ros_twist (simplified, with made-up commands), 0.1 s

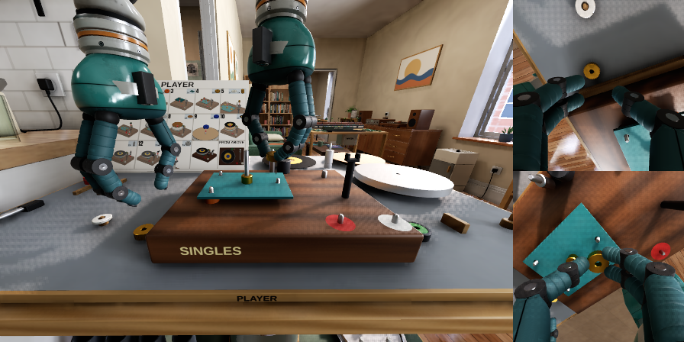R 442 -29 129, -1 0 -100, -61 -79 0, 14, tips 0 -19 146, 12 12 147, -12 14 146. L 406 151 85, -3 1 -100, 92 -40 -3, 30, tips 0 24 146, 12 -23 147, -12 -24 147. Base. Head 0 19. Camera 192 0 178, 95 0 -32, 0 -100 0

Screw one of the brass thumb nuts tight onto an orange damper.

right_twist: {linear: {x: 0.000, y: 0.000, z: 0.000}, angular: {x: 0.00, y: 0.00, z: 0.00}}
right_gripper: {position: 0.000}
right_thumb: {thumb_x: 0.000, thumb_y: 0.000, thumb_z: 0.000}
right_index: {index_x: 0.000, index_y: 0.000, index_z: 0.000}
right_middle: {middle_x: 0.000, middle_y: 0.000, middle_z: 0.000}
left_twist: {linear: {x: -0.009, y: 0.025, z: -0.067}, angular: {x: 0.00, y: 0.00, z: 0.39}}
left_gripper: {position: 0.030}
left_thumb: {thumb_x: 0.000, thumb_y: 0.000, thumb_z: 0.000}
left_index: {index_x: 0.000, index_y: 0.000, index_z: 0.000}
left_middle: {middle_x: 0.000, middle_y: 0.000, middle_z: 0.000}
cmd_vel: {linear: {x: 0.000, y: 0.000}, angular: {z: 0.00}}
head: {pan: 0.00, tilt: 0.00}
